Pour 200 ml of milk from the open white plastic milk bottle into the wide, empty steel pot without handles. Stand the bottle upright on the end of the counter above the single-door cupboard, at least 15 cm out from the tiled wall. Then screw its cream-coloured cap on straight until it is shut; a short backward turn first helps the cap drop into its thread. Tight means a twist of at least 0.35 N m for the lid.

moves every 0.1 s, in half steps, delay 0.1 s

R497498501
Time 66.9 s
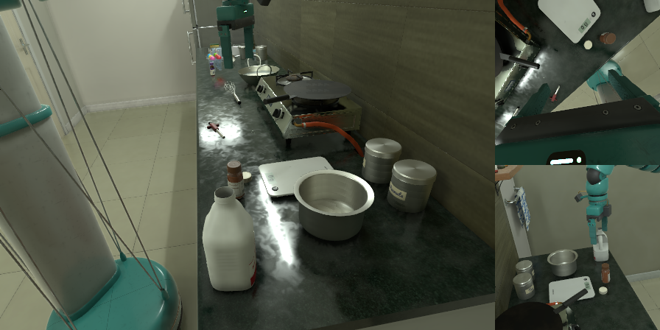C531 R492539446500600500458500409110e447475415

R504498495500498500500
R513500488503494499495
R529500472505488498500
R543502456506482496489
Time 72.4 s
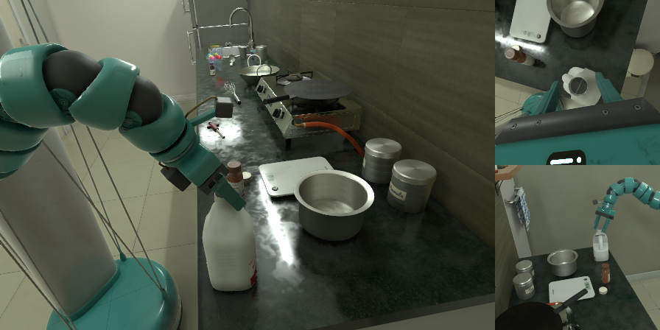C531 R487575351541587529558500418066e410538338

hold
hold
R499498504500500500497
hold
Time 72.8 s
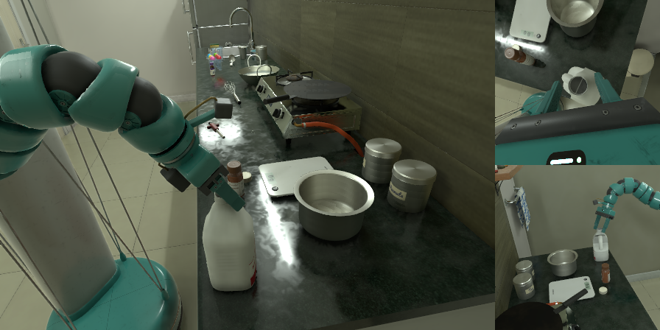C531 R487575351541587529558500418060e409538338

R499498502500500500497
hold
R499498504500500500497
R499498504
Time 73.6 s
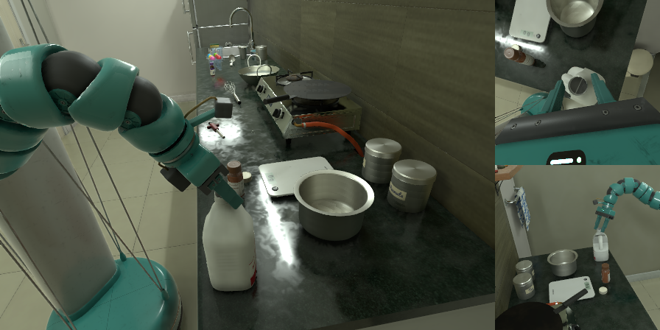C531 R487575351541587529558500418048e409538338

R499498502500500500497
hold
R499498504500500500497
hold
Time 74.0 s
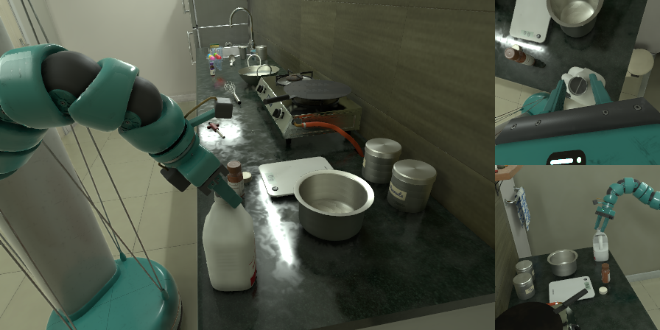C531 R487575351541587529558500418042e409538338

R499500502500500500497
R499500502
R499498504500500500497
hold
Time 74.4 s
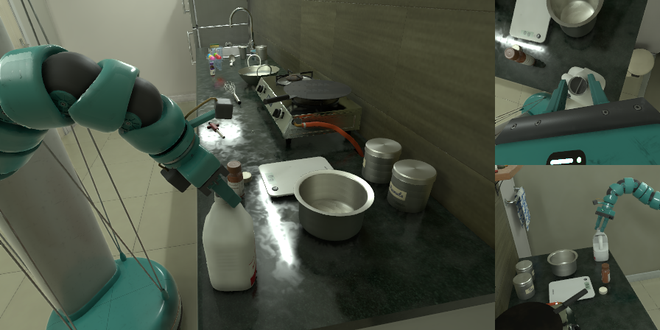C531 R487575351541586529558500418037e409538338

R499498504500500500497
hold
hold
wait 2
R499492504500502500500
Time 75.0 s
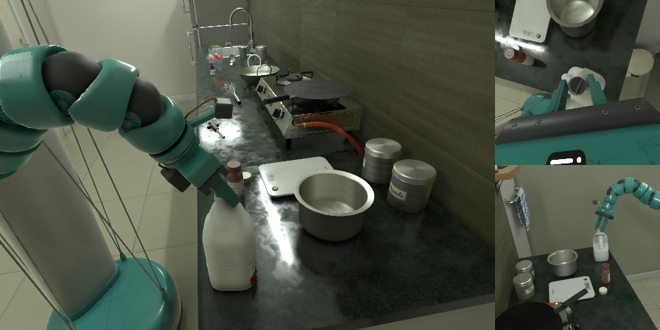C531 R487575351541587529558500418037e409538338

R499486504500506500497
R499486502500516500497
R500492500500524500497
R500496500500530500500
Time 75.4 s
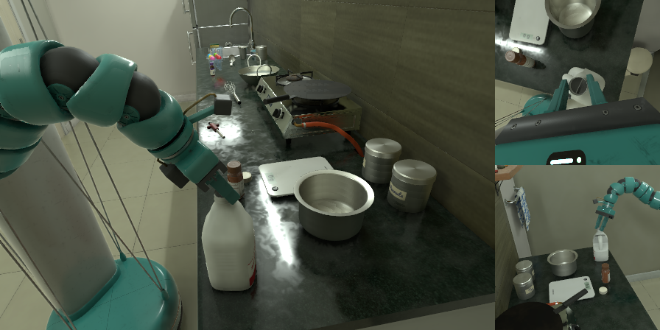C531 R487573351542587527553500415035e409538338

R500496500500534500500
R502496501500536500500
R502496501500536500500
R500496500500536500500
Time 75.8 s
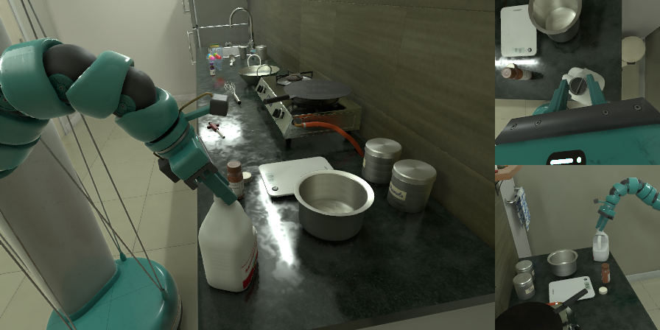C531 R487573350548587514528500404035e406539341

R498496499500534500500
R498496499500534500500
R498496499500536500500
R498496499500536500500e503494516
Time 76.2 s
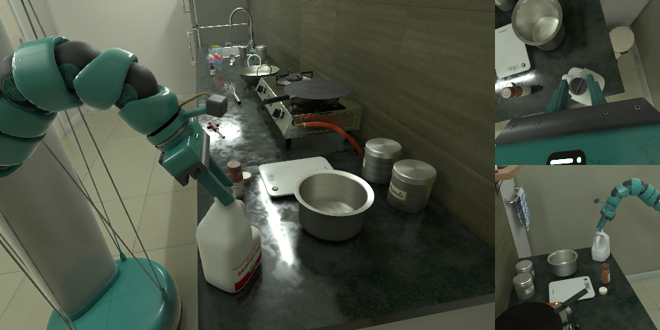C531 R487573350550587501502500400035e405540345

R499496502502534501500
R500496500500534500500
R500496500500536500500
R497496501500536500500e510492520
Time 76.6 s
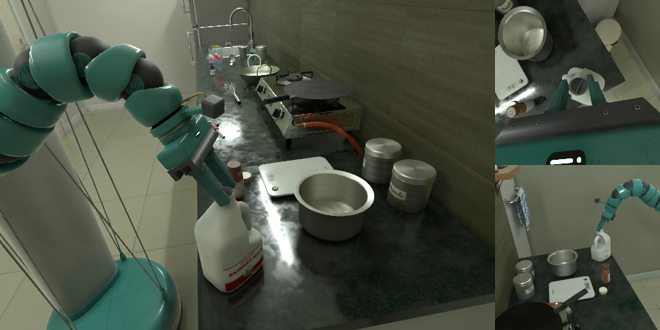C531 R487573349549587490480500402035e406539348

R497496501501536498500e510484514
R497496501500534500500e510482514
R497496501500534500500e514482515
R497496501500532500500
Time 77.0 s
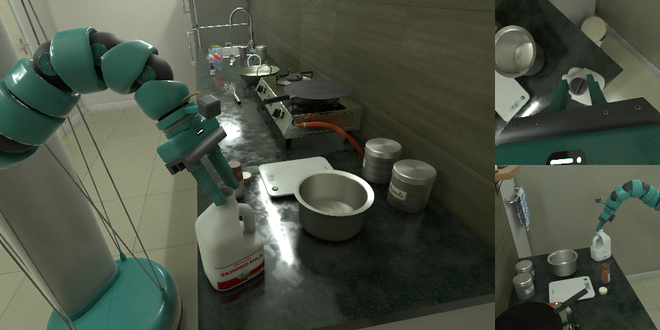C531 R487573349544587477455500411035e409537352

R496498501500526500500
R496504499500518500500
R497508501500510500500
R497510503
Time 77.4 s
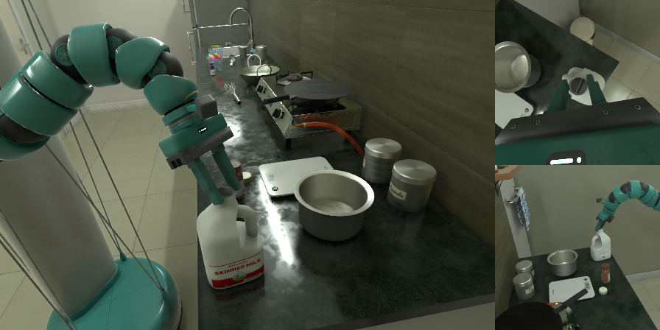C531 R487573348539587469438500421035e411536356

hold
R499510504
hold
hold
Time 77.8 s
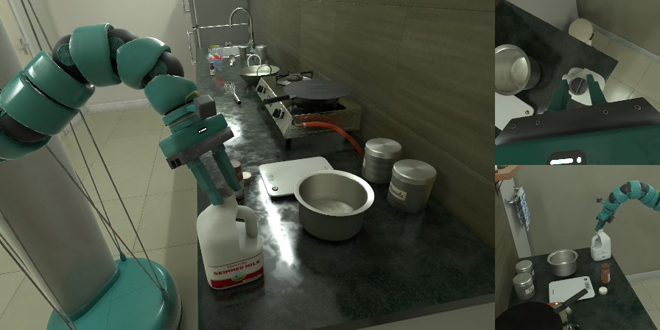C531 R487573348539586468437500422035e412536357

R499498502500500500500
hold
hold
hold
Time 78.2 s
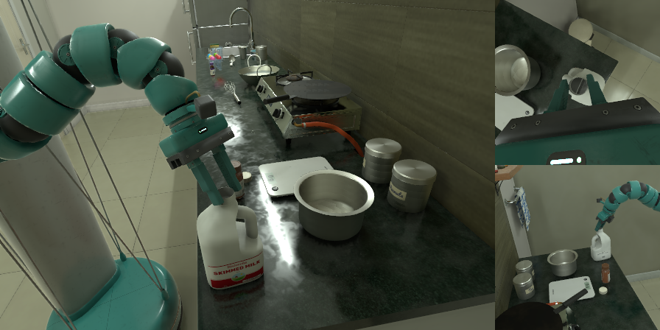C531 R487573348539586468437500422035e412536356

R499498504500500500531
hold
hold
hold
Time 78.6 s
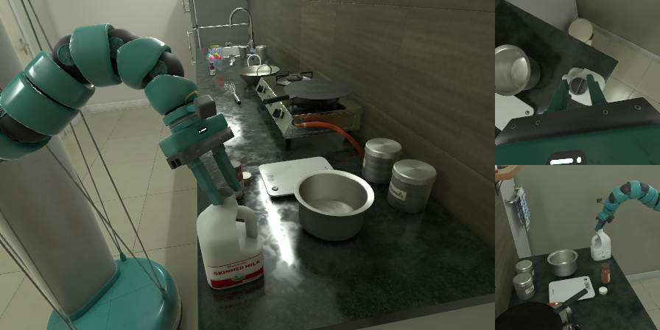C531 R487573348539586468437500422035e412536357

hold
hold
hold
hold
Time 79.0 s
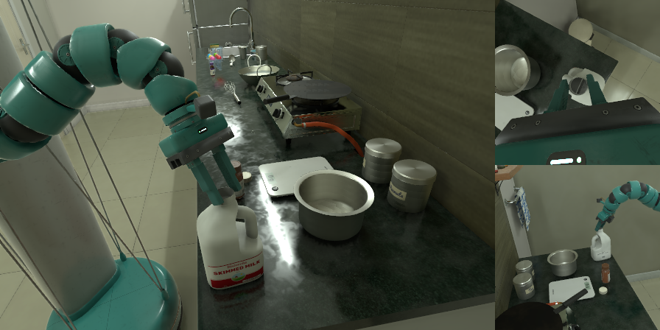C531 R487573348539586468437500422048e412536357

hold
hold
hold
hold
R499492504e502490494
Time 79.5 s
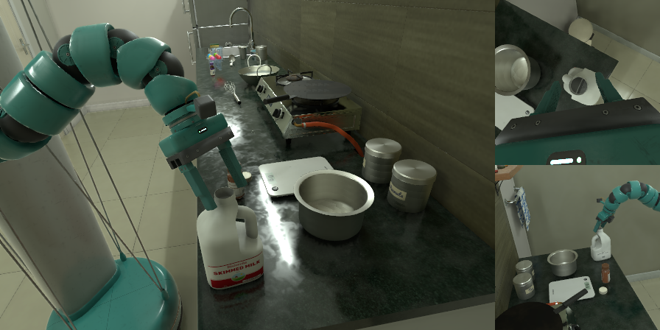C531 R487573348539586468437500422066e412536357

R498482506502498501503
R498462506501492498500e496472482
R497450503498486493509
R494462504498478487500
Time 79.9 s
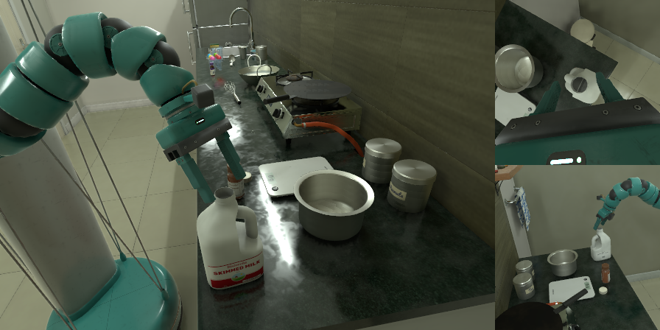C531 R487568349541586470440501420075e411533355

R492484506500472483506
R488502504500470481500e438518455
R482508504500468481508e429522454
R476514502500468481500e425538461
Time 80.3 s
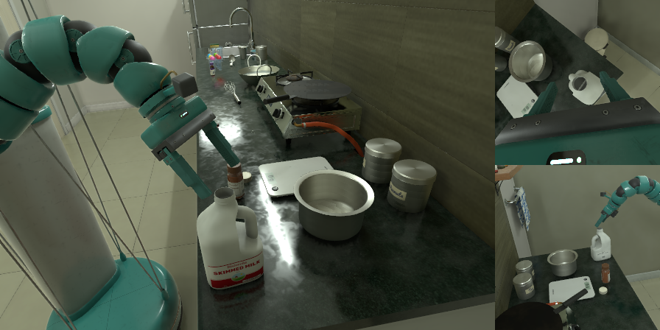C531 R485565349557580479457506410089e402533347

R470516500500468481508e422550468
R465522498501468479500e411552470
R457528495499468478509e404542470
R456530493499470478500
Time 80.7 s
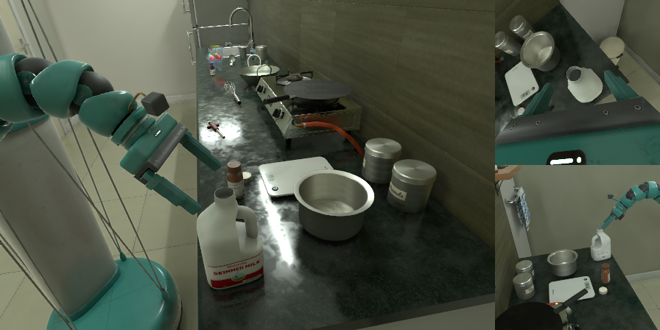C531 R478569348570571494480511403105e386541339

R456534493498470480504e408544484
R462536493497470478500
R466540494496472475500
R472544494494474475500
